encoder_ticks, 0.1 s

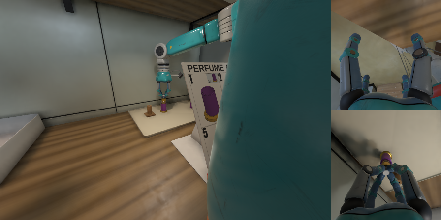R joints 57 89 -70 79 -80 75 106, 432 -587 101, 0 0 -100, 23 97 0, 10, tips 0 -11 123, 12 0 123, 0 12 123, -12 0 123. L joints 82 43 -68 123 -89 93 6, 335 105 165, 0 0 -100, 0 -100 0, 126, tips 0 73 123, 73 0 123, 0 -73 123, -73 0 123. Torso joints 483. Base. Head -60 23. Camera 123 -80 263, 47 -79 -39, -86 -51 0
2695,3056,1255,2948,1137,2900,3252,10,0,-11,123,12,0,123,0,12,123,-12,0,123,2978,2539,1275,3446,1036,3101,2115,126,0,73,123,73,0,123,0,-73,123,-73,0,123,483,0,0,2048,1370,2308

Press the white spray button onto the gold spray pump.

2696,3055,1255,2949,1136,2899,3253,14,0,-14,123,14,0,123,0,15,123,-14,0,123,2978,2539,1275,3446,1036,3101,2114,126,0,73,123,73,0,123,0,-73,123,-73,0,123,483,0,0,2048,1371,2309
